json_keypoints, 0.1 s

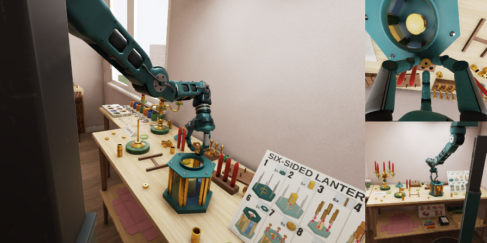R 345 -413 183, 2 1 -100, 99 16 2, 31, tips 0 -24 153, 21 12 153, -20 12 152. Base. Camera -343 -199 544, 93 -18 -33, -16 -98 9
{"arm": {"points": [342.4, -414.4, 303.4, 319.4, -417.6, 182.9, 370.2, -409.2, 184.0], "thumb": [0.0, -24.4, 152.8], "index": [20.9, 12.0, 152.6], "middle": [-20.5, 11.8, 151.9]}, "base": [0.0, 0.0, 0.000]}

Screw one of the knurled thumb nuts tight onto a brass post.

{"arm": {"points": [344.0, -413.3, 302.2, 324.0, -428.7, 182.1, 364.9, -397.3, 182.4], "thumb": [0.0, -24.0, 152.3], "index": [20.5, 11.7, 152.5], "middle": [-19.8, 11.3, 151.9]}}
